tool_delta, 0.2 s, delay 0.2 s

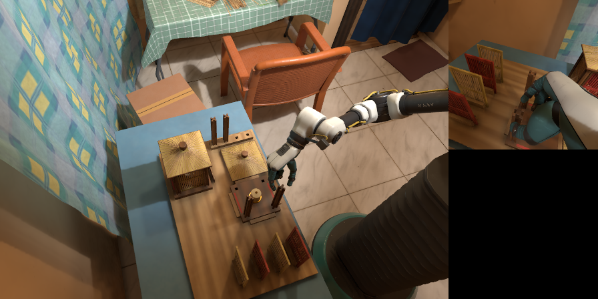R 194 883 412, 12 87 -48, -95 -5 -31, 23, tips 16 20 124, 15 74 125, 6 43 72, -10 41 62, -21 38 58. Base. Camera 1100, 1 85 53, 100 -1 0

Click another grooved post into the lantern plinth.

R465513449485500527500t500500500i500501500m500500502r500500503l500501501 B500500500
